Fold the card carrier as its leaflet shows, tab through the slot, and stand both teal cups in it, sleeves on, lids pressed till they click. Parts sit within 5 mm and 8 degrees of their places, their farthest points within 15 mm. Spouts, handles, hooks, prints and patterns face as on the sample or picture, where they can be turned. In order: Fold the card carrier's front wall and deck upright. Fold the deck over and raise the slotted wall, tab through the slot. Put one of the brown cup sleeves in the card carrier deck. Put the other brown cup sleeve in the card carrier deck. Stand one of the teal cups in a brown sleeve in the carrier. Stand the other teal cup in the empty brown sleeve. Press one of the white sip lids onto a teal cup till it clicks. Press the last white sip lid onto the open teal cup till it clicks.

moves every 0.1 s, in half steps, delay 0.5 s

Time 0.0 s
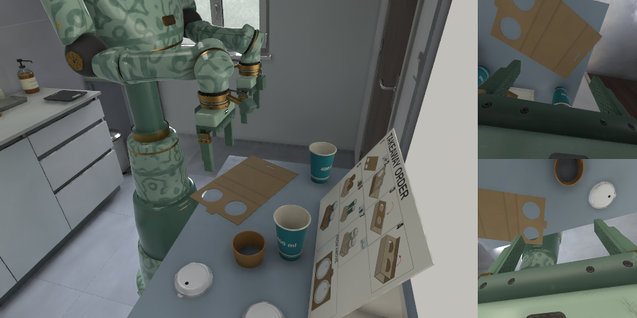C532 R485594398501600500465500406110e415536418 L506597466500600501535499594110e457535518

hold
R501490504 L501496502500504500500
R503478513 L504490507498508501500
R506478516500502500500e500500497 L504490507498508501500
R503488510e493500458
Re488498428
Re489492417
Re492486414
Re498480412
Re502474414
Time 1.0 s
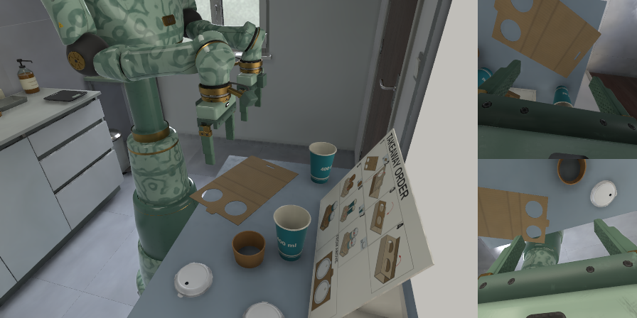C532 R486590400501600500464500407110e415536419 L506596467499600500539500592110e457535519

R498500501e509468416
Re513464420
Re520460425
Re524456432
Re527454437
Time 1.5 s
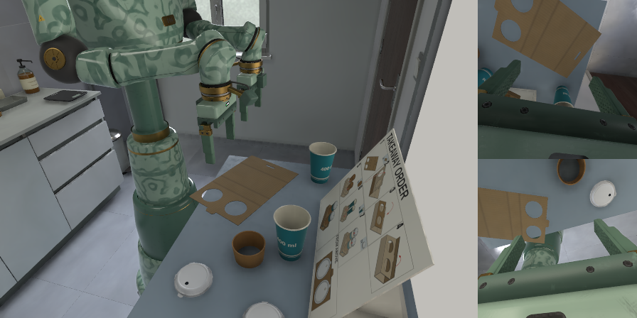C532 R486590400501600499464499407110e413534399 L506596466500600500539500592110e457535519

R498498501503500500460e530454443 L500498503499502498460
R503476516501500502460e530464461 L505488509497512500460
R513442536500502500460e531476484 L510476518496524501460
R521416556500504500460 L517466525496532501460
R522406563501504502460 L519462531494538502460
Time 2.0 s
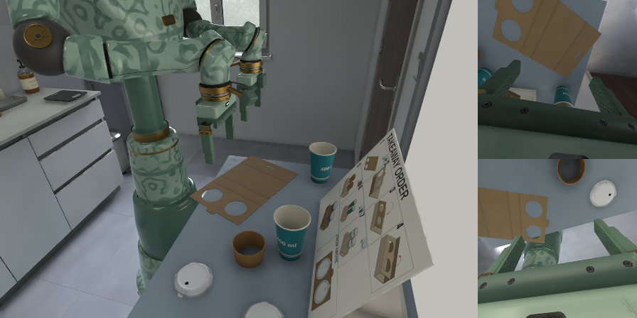C532 R486590400501600499464500407110e417525379 L506596466500600500539500592110e457535519

R522406563501504502469 L520460530494540502462
R524406561500504500500 L519462528493540501500
R522408560500506500500 L519462528493538501500
R521410558 L518462530493538501500
R518426548501504502500 L518460530494538500500
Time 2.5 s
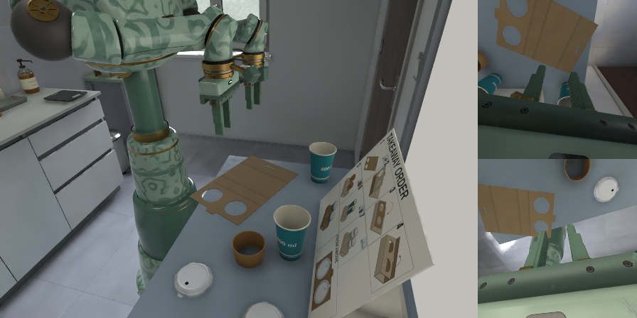C532 R489578408501600500462500407021e425517371 L508590470499600497555503584027e458536522

R513448534 L518460530493538498500
R506472519 L518460527493538498500
L518462527493538498500
L518460527492538499500
L516460528492538499500
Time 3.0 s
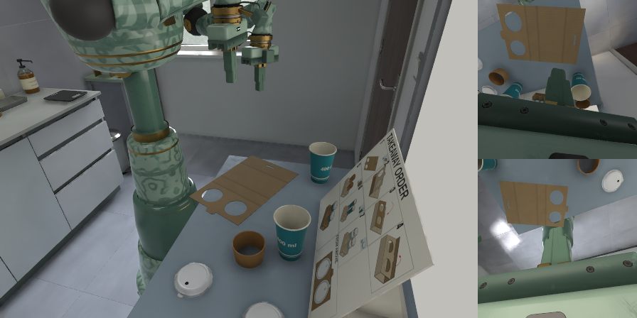C532 R494554423501600500459500409000e440510373 L514580478496600492581508559000e462535530

L518460530492538497500
L519462531492538497500
R500498500 L518462530492538497500
L519460528492538497500e538476547
L518460527490538495500e540472550
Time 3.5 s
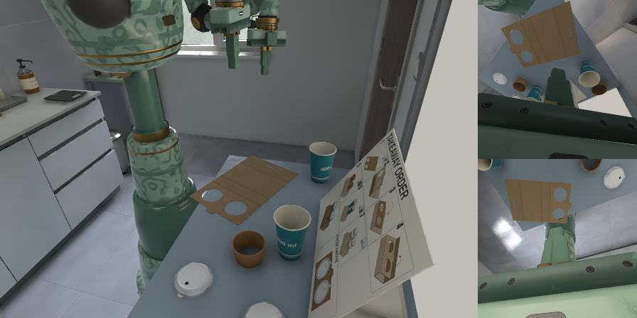C532 R495549427500600500458500409000e446506374 L518570485494599487596510527000e468534537

L518460530490538495500e536470548
L516460528490538495500e533468548
L516462528490536495500e530470541
L514470522492530497500
L510478515495522497500
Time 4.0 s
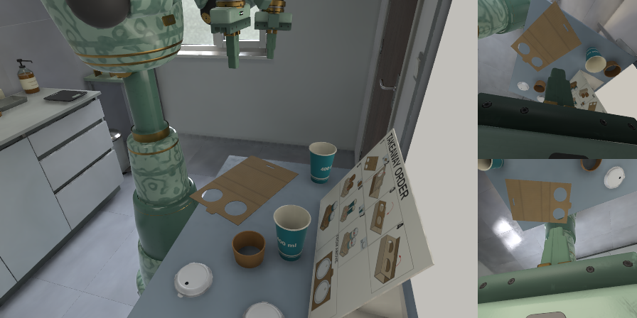C532 R495549426500600500458500409000e446506374 L523559493492598482599507492000e476530547

L507486508496512498500
L503494503
hold
L498500501
hold
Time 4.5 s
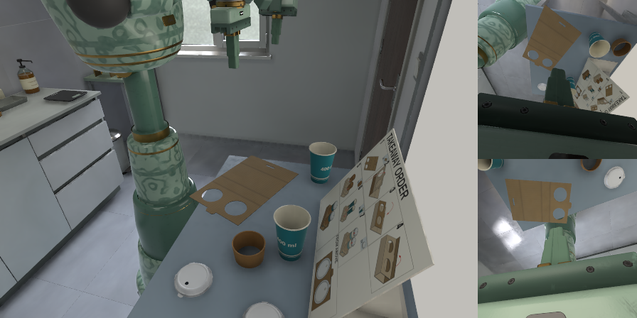C532 R495549427500600500458500409000e446506374 L528550499489597477592501461000e483522558

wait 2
B498501494
B493503479
B487506461
B482508446
B479509437
B478510434
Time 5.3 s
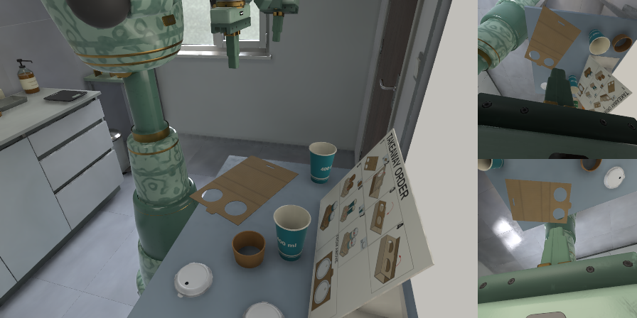C532 R495549427500600500458500409000e446506374 L528549500489597476591500458000e484521559

B479509439
B483507450
B489505467
B495503485
hold
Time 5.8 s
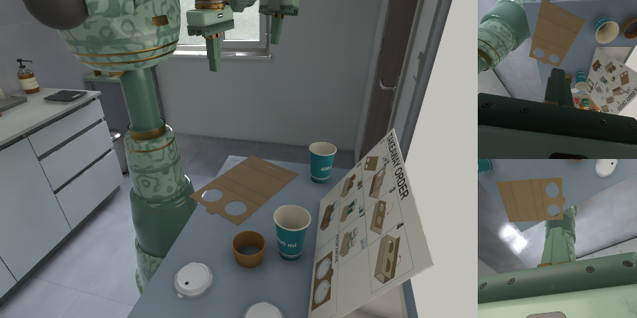C532 R482549421500600500445500416000e426506377 L525549489486596478584500445000e490521554

hold
hold
hold
hold
hold
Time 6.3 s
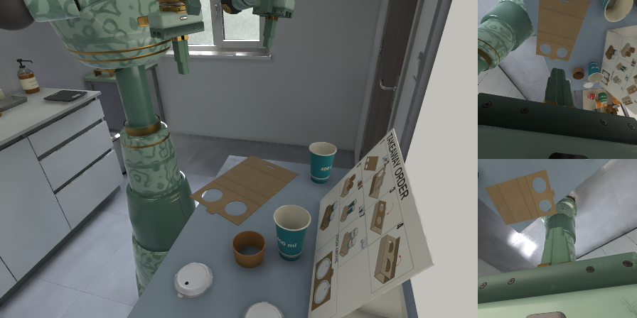C532 R466549419500600500433500426000e404506383 L519549479483597480574500433000e495521548

hold
hold
R500502500 L500500500
R498506501e502496493 L498504501e511496509
R498512501e504494486 L498512501e518494518
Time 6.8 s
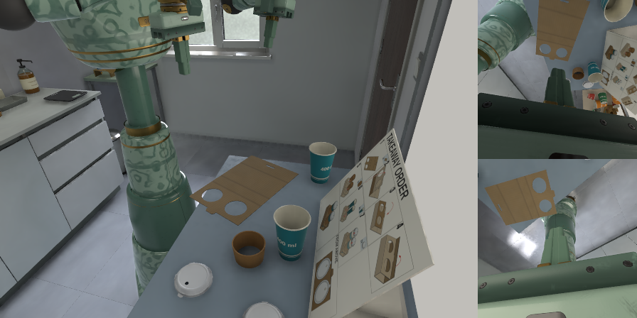C532 R467549418500600500433500425000e405506383 L520549479483597480574500433000e495521548

R500518500e505498485 L501520502e524498522
R500524500e505506488 L500526500e521504519
R499532498e505516488 L500532500e520512517
R499538498e504522489 L500538500e519520516
R498544501e505528490 L498544501e517524514
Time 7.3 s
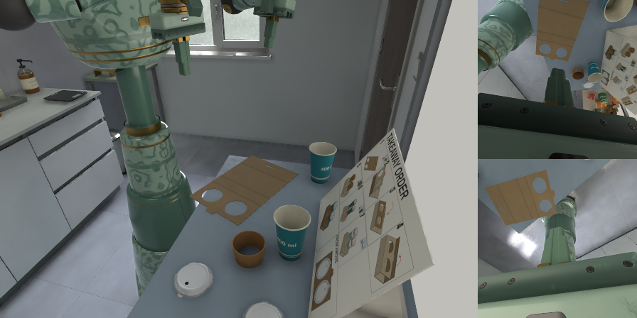C532 R467549418500600500433500425000e405506383 L520550479482596480574500433000e496521549

R498550501e503530492 L500548500e513528512
R498552501e502534493 L500552500e509530511
R500548500e502534496 L500550500e509532508
R500546500e502534496 L500546500e509532508
R500544500e503534495 L498542501e508532506
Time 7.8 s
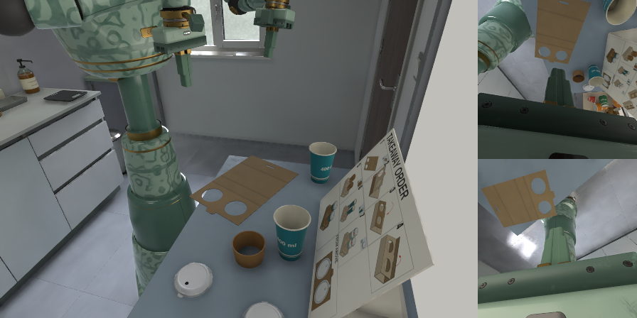C532 R467557418500600500433500426000e406509379 L520558479483597481574500433000e501523553

R498542501e503534495 L498540501e508532506
R497542500e502534496 L498542501e507534505
R498540501e502534496 L500540500e508534503
R500540500e502536496 L500540500e508534503
R500540500e503536495 L500540500e508534503
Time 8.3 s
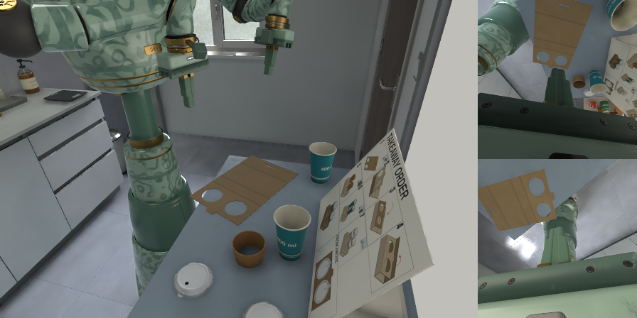C532 R467570418500600500433500425000e407517378 L520571479482596481574500433000e504531556

R499544498e502536496 L498544501e507536505
R500542500e502536496 L498542501e507534505
R500544500e503538497 L499544498e505534503
R498542501e503536497 L500542500e507534502
R498542501e505536496 L500542500e505536503
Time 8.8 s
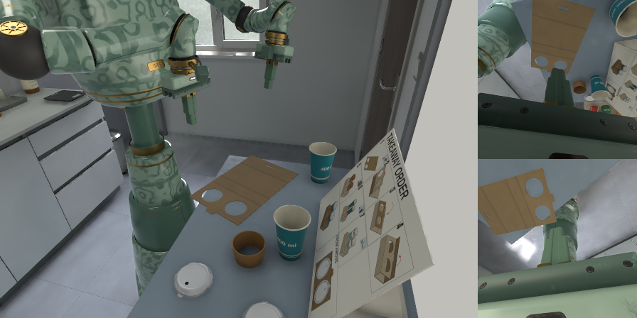C532 R467581419500600500433500426000e408526377 L520582479482596480574500433000e506540557

R500540500e503536495 L500540500e505536503
R500540500e503536495 L498540501e505536503
R500540500e503536495 L498540501e505536503
R498544501e503538497 L500544500e507536502
R498544501e503538497 L500544500e507536502
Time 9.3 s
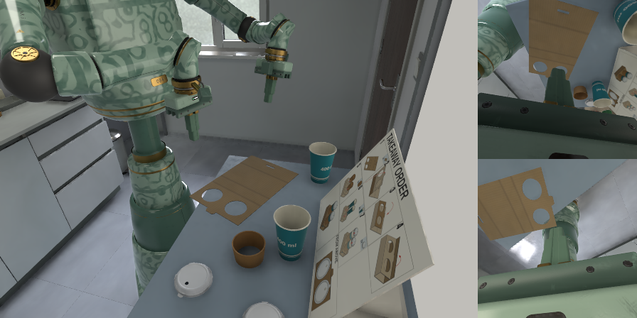C532 R467593418500600500433500426000e408536376 L520593479482596480574500433000e507549558

R500542500e503538495 L500542500e507536502
R500542500e503538495 L498544501e507538502
R497542500e503538495 L498542501e507538502
R498544501e505538496 L500542500e507538502
R500542500e506538495 L500540500e507536502
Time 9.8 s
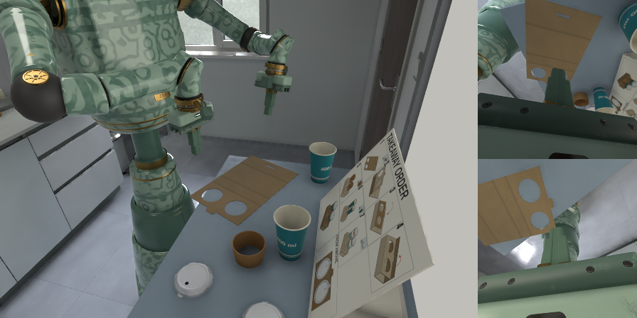C532 R467604418500600500433500425000e409546375 L520604479482596480574500433000e509558558

R500542500e506538495 L500542500e507536502
R500542500e505538493 L500542500e507538502
R500546500e506540495 L500546500e507540502
R500544500e506540495 L498544501e507538502
R498544501e506540495 L498544501e507536502
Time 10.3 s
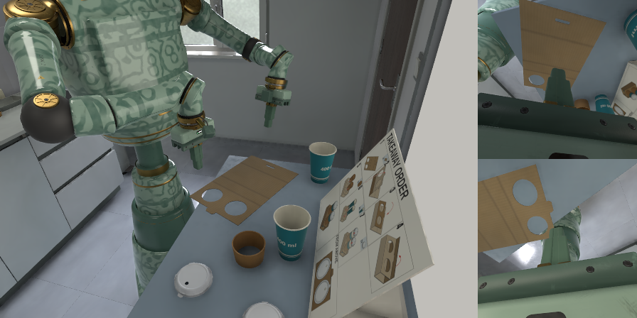C532 R467615418500600500433500426000e410556373 L520616479482596481574500433000e511568559

R498540501e505538493 L500540500e508536501
R498542501e506538492 L500542500e508536501
R500542500e508536493 L500544500e508536501
R500542500e508536493 L500544500e508536501
R499540498e508536491 L498540501e510534502
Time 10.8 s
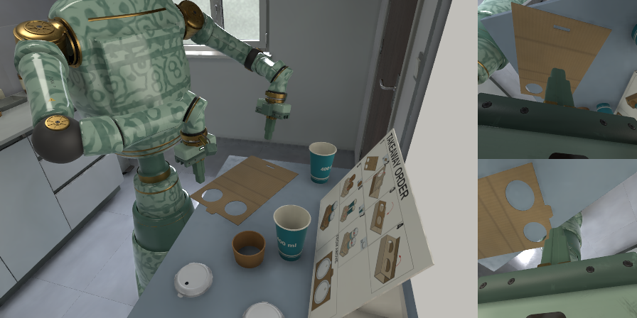C532 R467627418500600500433500426000e412566372 L520627479482596480574500433000e512578560

R499540498e508536491 L498538501e510534502
R498536501e511532491 L499536498e511532501
R500530500e512526490 L500530500e513530502
R500524500e511520491 L498524501e510522502
R500516500e508510493 L498516501e507512502
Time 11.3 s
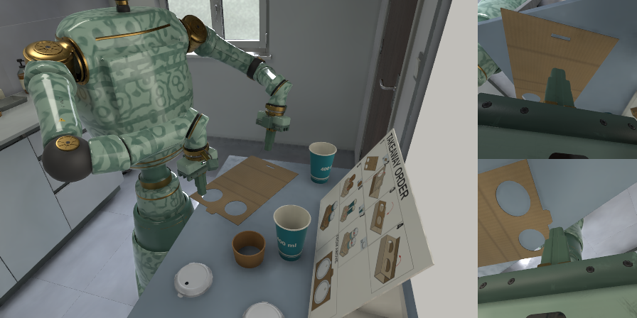C532 R467638419500600500433500426000e413576370 L520639479482596481574500433000e515587560

R498508501e506500498 L500508500e506502500
Le503498500
hold
hold
hold
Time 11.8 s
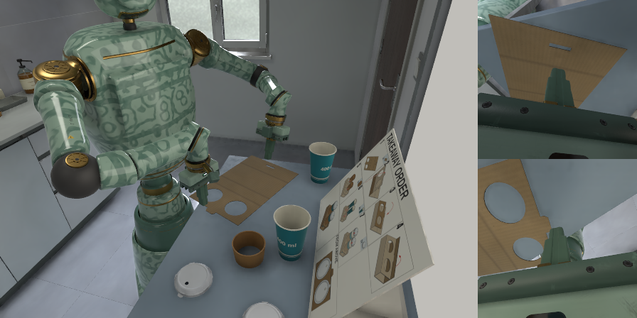C532 R467647418500600500433500426000e416583368 L520647479482596481574500433000e517595561

hold
R500508500 L497510500
R500518500 L496520498502500499500
R500532503 L493532498
R500540503500498500500 L492540497502498499500
R500538503 L493538498
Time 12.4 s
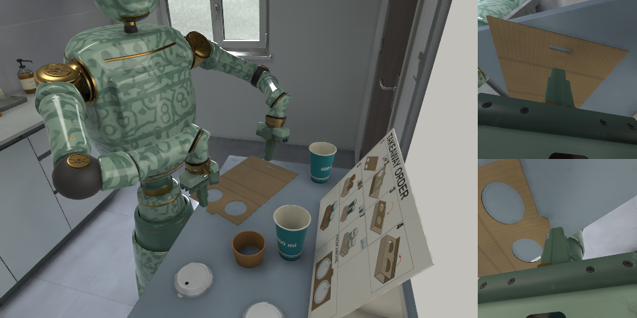C532 R467648419500600500433500425000e417583367 L520648479482596480574500433000e518595561

R500532503 L497530500
R503522503 L500520500
R505514506 L499514498
R508508509 L499516498
R510508512 L499516498500500500500
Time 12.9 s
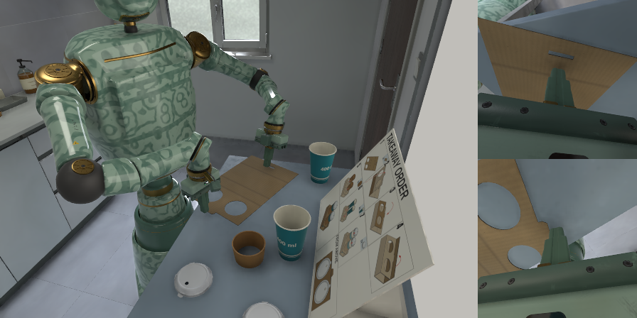C532 R467655419500600500434500425000e416587369 L519656478483597481575500434000e517598560

R512508514
R512508511
hold
hold
R509504508
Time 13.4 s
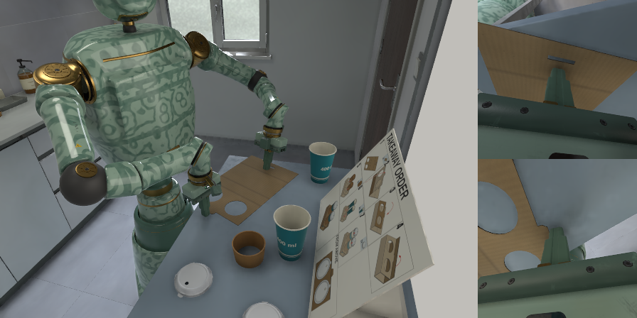C532 R468658419500600499434500425000e417590370 L519658478484597481575500434000e516600559

R509500508
R509490508
R509478508
R512462511
R515452514
R518446518
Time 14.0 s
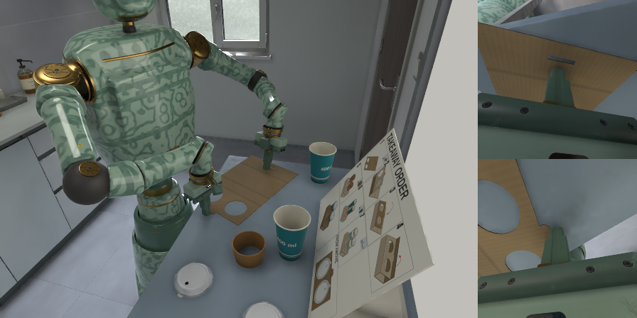C532 R468658420499600499434499425000e418590371 L519658478485597481575499434000e516600560

R521444521
R522444523
R525444526
R529448531
R532454534
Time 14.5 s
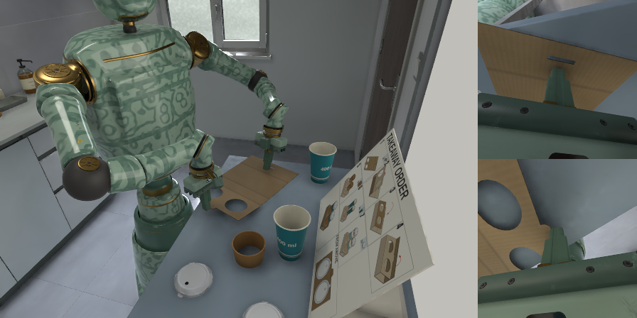C532 R469652421499600499434499425000e420585370 L519658478485597482575499434000e516600560

R529456531
R524458522
R512472511502500499500
R502492499505500496500e491506492
R491522487506500495500e472534482
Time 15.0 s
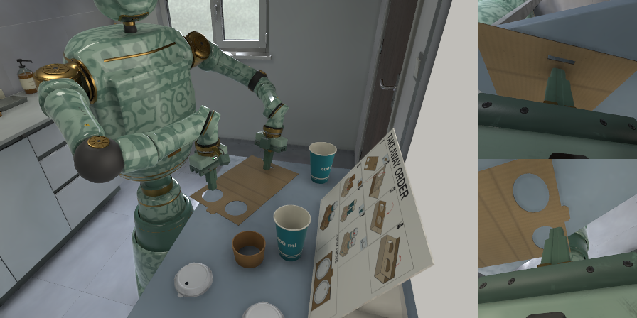C532 R475637428500600500434500425000e428576372 L519658478484597481575499434000e516600560

R486550480507500496540e459552480
R484570482506500498540e460560487
R487580485503500497540
R493578492502500499536
R504562502
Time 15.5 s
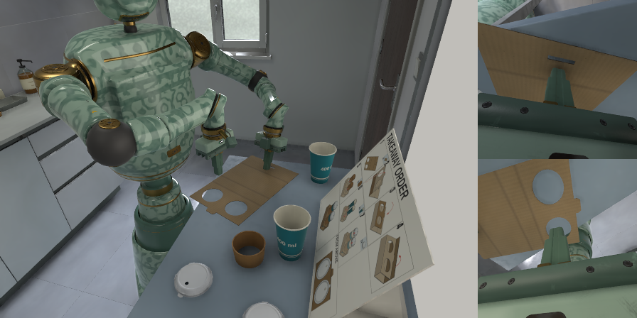C532 R479629432501600501434502425000e433571375 L519658478484597481575499434000e516600560

R513526515
R524490524
R530460532499500498500
R534448537
R539446543
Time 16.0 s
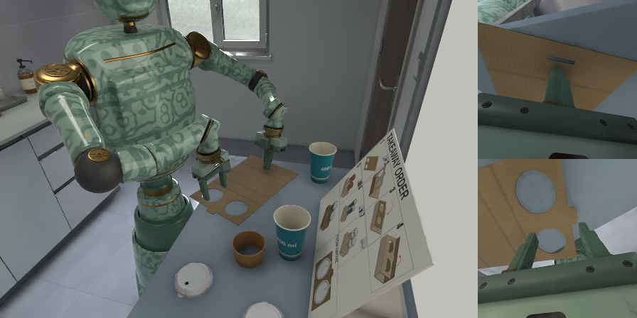C532 R476646428504600505434507425075e425585373 L519658478484597481575499434000e516600560

R543456544
R538478538498500501500
R528498529497500503470
R514514517
R507522505498500501500
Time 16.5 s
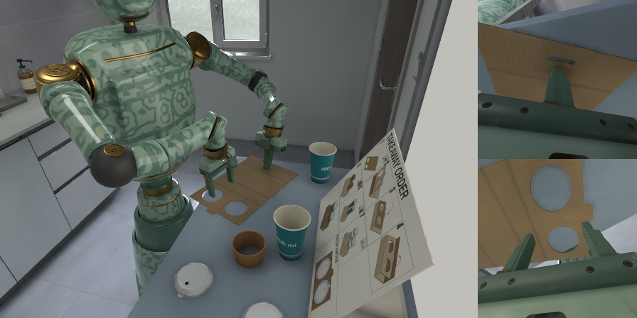C532 R481643435505600505434507425075e432583378 L519658478484597481575499434000e516600560

R502520499498500501500e498518507
hold
hold
hold
R502502499500500500460
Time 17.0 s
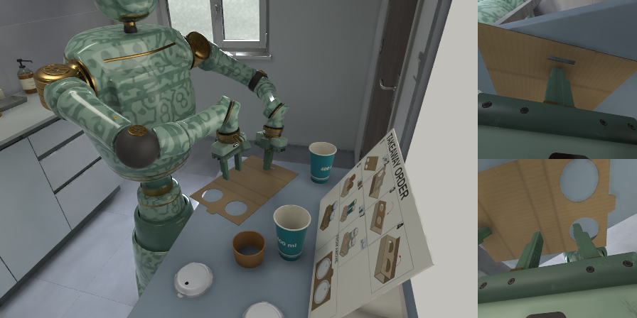C532 R489639444503600503434505425045e442579386 L519658478484597481575499434000e516600560

R502500499500500500460
R502500499501500502460
R502500499501500502488
R502502499500500500500
hold
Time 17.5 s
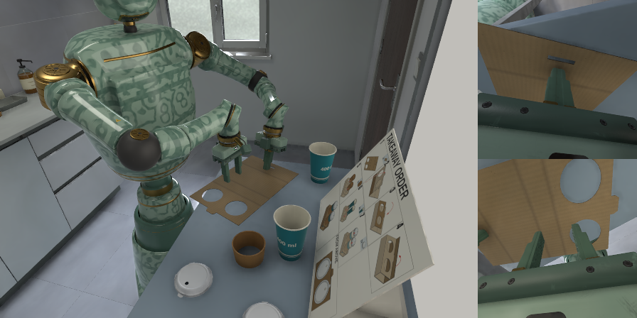C532 R489641444503600503434504425045e442581387 L519658478484597481575499434000e516600560

hold
hold
hold
hold
hold
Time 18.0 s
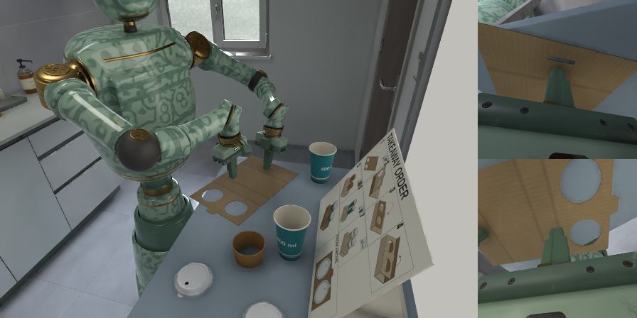C532 R489641444502600503434504425000e442581387 L519658478484597481575499434000e516600560

R503500497
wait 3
R492504491
R482510479
R466520461498500501500
R455526444
R447528435498500504500
R443530433
R444532435497500503500e430520455
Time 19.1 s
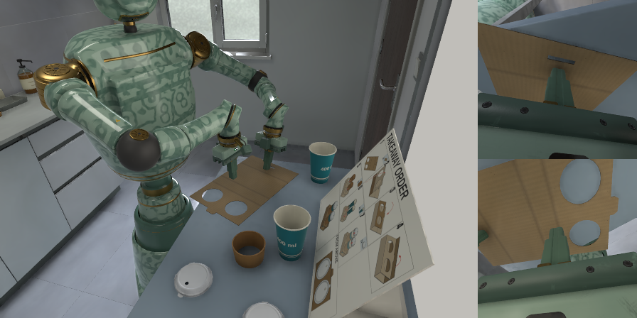C532 R489641443502600503434504425000e441581386 L519658478484597481575499434000e516600560

R448534439e433522462
R460536453
R474536470
R490530485
R499524496498500501500
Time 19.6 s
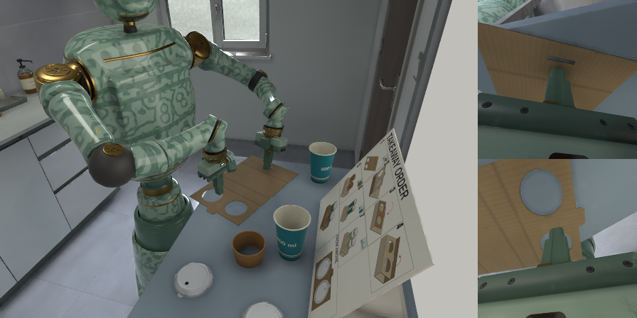C532 R477648429501600502434502425000e428584375 L519658478484597481575499434000e516600560

R504516502
R507510505
R508506506
R511504509
R511504509
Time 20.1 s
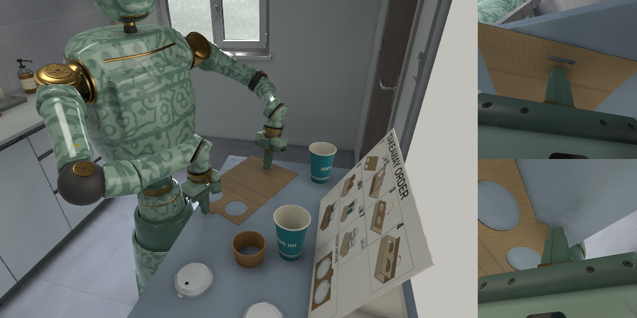C532 R467656419501600501434501425000e416589369 L519658478484597481575499434000e516600560

R508504506
hold
hold
hold
R507502505
